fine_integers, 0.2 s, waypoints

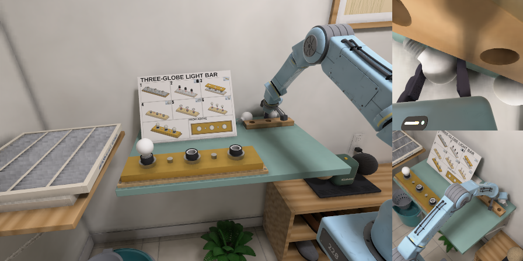R 71 -725 23, -7 -48 -87, 80 50 -34, 53. Camera 477 218 432, -4 -90 -43, -100 7 -6
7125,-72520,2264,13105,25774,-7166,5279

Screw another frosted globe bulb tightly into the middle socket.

7266,-72129,4416,13057,25749,-7037,4303
